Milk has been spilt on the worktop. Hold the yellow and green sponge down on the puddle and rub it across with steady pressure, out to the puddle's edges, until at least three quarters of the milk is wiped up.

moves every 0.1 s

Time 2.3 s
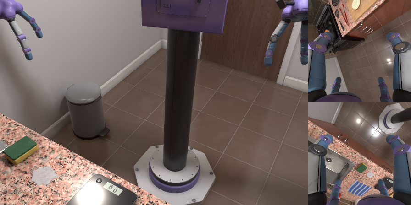C540 R381636491500600500575500434196t500390679i609500679m500609679r391500679 L614614436507581441405524521195t500610679i610500679m500390679r390500679

Rt500501500i498500500m500498500r502500500
Rt500505501i492500502m500492502r508500502
Rt500519506i483500505m500483505r517500505
Rt500519505i483500504m500483504r517500504
Rt500516504i483500504m500483504r517500504
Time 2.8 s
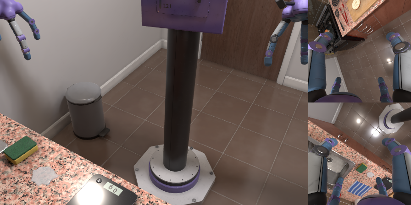C540 R381636491500600500575500434169t500406684i595500683m500595683r405500683 L614614436507581441405524521195t500610679i610500679m500390679r390500679

Rt500508501i483500503m500486502r517500503
Rt500507500i483500502m500488501r517500502
Rt500507500i483500501m500491500r517500501
Rt500507499i483500500m500493499r517500500
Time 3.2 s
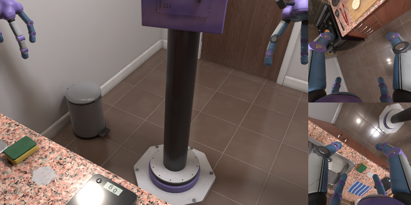C540 R381636491500600500575500434143t500417685i575500686m500580685r425500686 L614614436507581441405524521195t500610679i610500679m500390679r390500679

Rt500508499i485500499m500494499r517500499
Rt500509498i489500499m500494499r517500499
Rt500510498i492500499m500494499r517500498
Rt500511497i493500498m500494499r517500497
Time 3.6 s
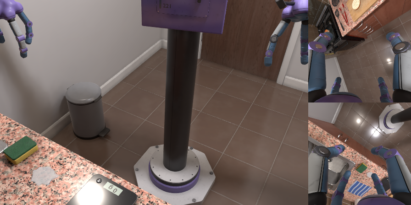C540 R381636491500600500575500434124t500429683i559500685m500572683r446500685 L614614436507581441405524521195t500610679i610500679m500390679r390500679

Rt500511496m500495498r516500496
R501504495498503497500i496500498m500495498r516500496
R504510488495507493500i496500498m500495498r516500495
R506517480493512488500i496500498m500495498r515500494
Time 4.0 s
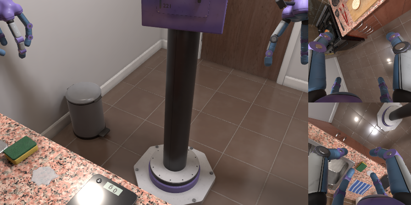C540 R382637489503600498573496431107t500440679i554500683m500566681r463500680 L614614436507581441405524521195t500610679i610500679m500390679r390500679

R506521473490517484500i496500498m500495498r515500494
R506522470489521481500i496500497r515500493
R505522471490522480500i497500498r514500492
R504521472491522480500r514500492
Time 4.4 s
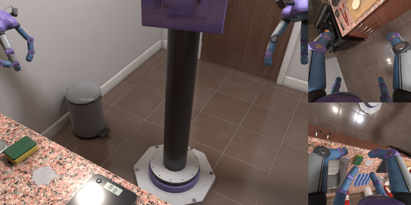C540 R385647476527594479545469416101t500440679i548500679m500561679r484500671 L614614436507581441405524521195t500610679i610500679m500390679r390500679

R505521473492522480500r513500491
R505522474492521479500r513500491
R505523475491521479500r512500490
R506523475490520479500r512500490
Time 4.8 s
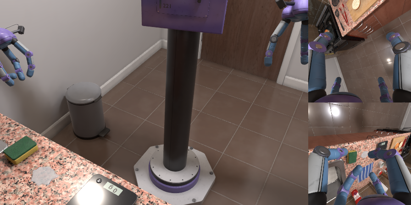C540 R388655465543580459506452412101t500440679i548500679m500560679r500500660 L614614436507581441405524521195t500610679i610500679m500390679r390500679

R507523477488520479500r511500489
R507524478488521480500r510500489
R507523480487521480500r510500488
R505519484488518484500r509500488
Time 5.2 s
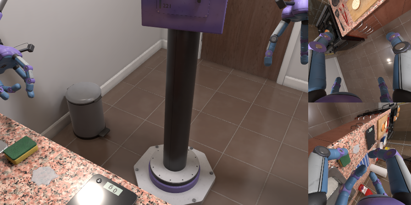C540 R392664455548558434466443425101t500440679i548500679m500560679r513500647 L614614436507581441405524521195t500610679i610500679m500390679r390500679

R504514489491514489500r509500488
R503510491494511493500r508500487
R503508492495510494500r507500487
R502507493495509494500r506500487
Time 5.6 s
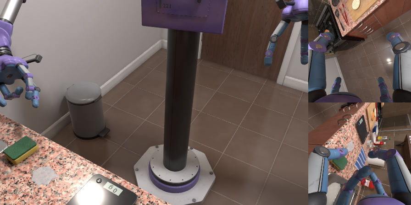C540 R393668451543546422448442437101t500440679i548500679m500560679r522500633 L614614436507581441405524521195t500610679i610500679m500390679r390500679

R502508494495510494500r504500489
R502509494495511493500r502500492
R502509496495512493500r500500493
R501509497496513493500r500500494
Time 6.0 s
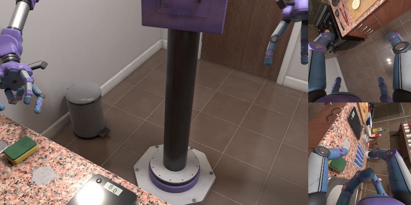C540 R393672448534534412432445452101t500440679i548500679m500560679r527500619 L614614436507581441405524521195t500610679i610500679m500390679r390500679

R502510496496515493500r499500495
R503512494496519491500r499500496
R503513493496522489500
R505513493498523488500r500500499
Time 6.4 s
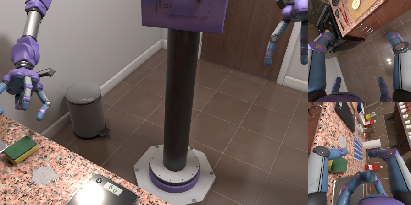C540 R393676445517527405417451471101t500440679i548500679m500560679r526500614 L614614436507581441405524521195t500610679i610500679m500390679r390500679

R505512494499523488500
R505511495501523487500
R505511495503523486500
R506511495506523485500
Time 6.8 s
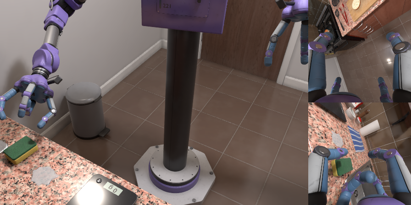C540 R394682443487528405405471505101t500440679i548500679m500560679r526500613 L614614436507581441405524521195t500610679i610500679m500390679r390500679

R505510495507523485500
R502510495508522485500
R500510496509521484500
R500509497509519485500
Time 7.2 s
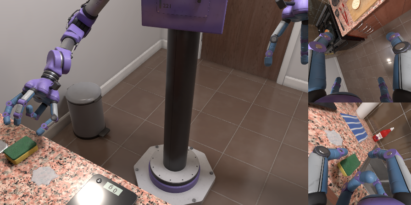C540 R395687442466544417406491533101t500440679i548500679m500560679r526500613 L614614436507581441405524521195t500610679i610500679m500390679r390500679

R501508498509516488500
R500506498508513491500
R500504499506510493500
R500502499503506496500
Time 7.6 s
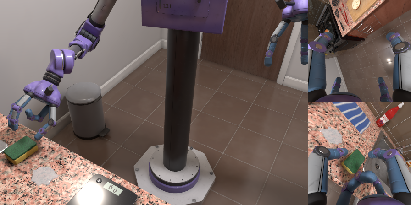C540 R395690441460557428413499548101t500440679i548500679m500560679r526500613 L614614436507581441405524521195t500610679i610500679m500390679r390500679

hold
hold
hold
R497506495
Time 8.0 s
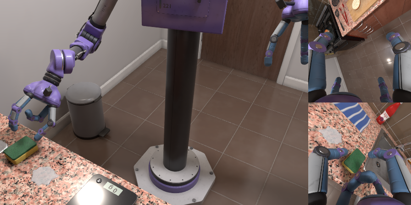C540 R395690441459559431414500551101t500440679i548500679m500560679r526500613 L614614436507581441405524521195t500610679i610500679m500390679r390500679

R494513490
R492520487
R492523487
R494522491
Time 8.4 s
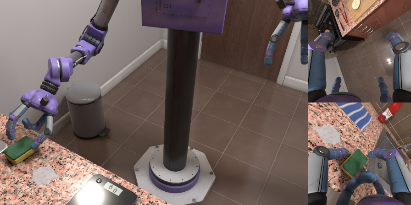C540 R392698436459559431414500551101t500440679i548500679m500560679r526500613 L614614436507581441405524521195t500610679i610500679m500390679r390500679

R496520495
R498515498
R500511499
R500505499
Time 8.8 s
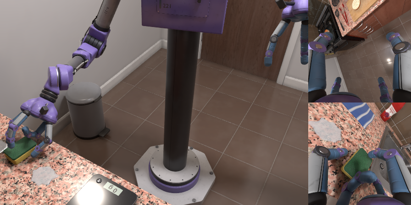C540 R391705435459559431414500551101t500440679i548500679m500560679r526500613 L614614436507581441405524521195t500610679i610500679m500390679r390500679

hold
hold
hold
Rt500512503i493500502m500493503
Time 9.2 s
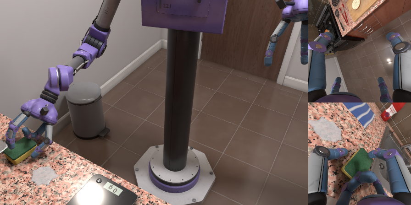C540 R391705435458559431414500551101t500440679i548500679m500560679r526500613 L614614436507581441405524521195t500610679i610500679m500390679r390500679

hold
Rt500514502i493500502m500492502
Rt500518498i493500501m500489499
Rt500515497i493500501m500488499
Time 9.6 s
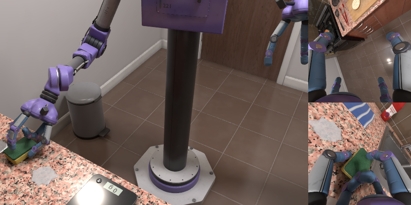C540 R391705435458559431414500551074t500458681i540500682m500551682r526500613 L614614436507581441405524521195t500610679i610500679m500390679r390500679

Rt500510498i493500501m500488499
Ri492500500m500489499
Ri490500499m500488498
Ri489500497
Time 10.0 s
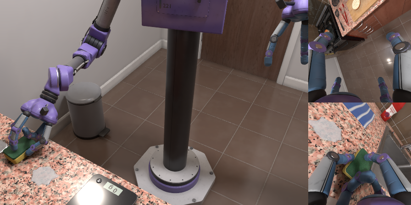C540 R391705435458559431414500551055t500465680i531500682m500540681r526500613 L614614436507581441405524521195t500610679i610500679m500390679r390500679

Ri489500497m500492498
hold
hold
hold
